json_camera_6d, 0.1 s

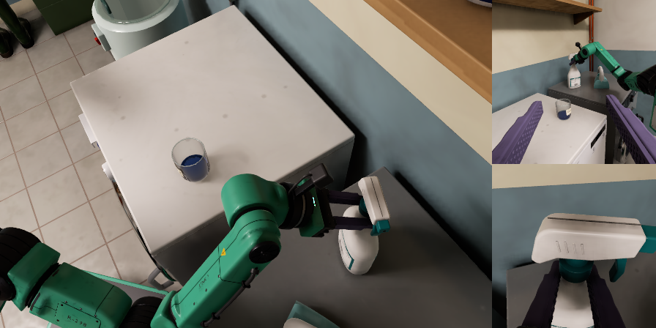R 208 80 670, 91 11 41, 13 85 -51, 30. L -573 -214 794, 92 33 -22, -39 79 -47, 80. Camera 826, -10 -50 -86
{"right": {"position": [0.208, 0.080, 0.670], "rotation": [0.403, -0.519, -0.754, 0.130, 0.848, -0.515], "gripper": 0.030}, "left": {"position": [-0.573, -0.214, 0.794], "rotation": [-0.021, -0.515, -0.857, -0.391, 0.793, -0.467], "gripper": 0.080}}

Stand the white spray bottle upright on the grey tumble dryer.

{"right": {"position": [0.208, 0.082, 0.671], "rotation": [0.404, -0.520, -0.753, 0.129, 0.847, -0.515], "gripper": 0.046}, "left": {"position": [-0.573, -0.214, 0.794], "rotation": [-0.022, -0.515, -0.857, -0.391, 0.794, -0.466], "gripper": 0.080}}
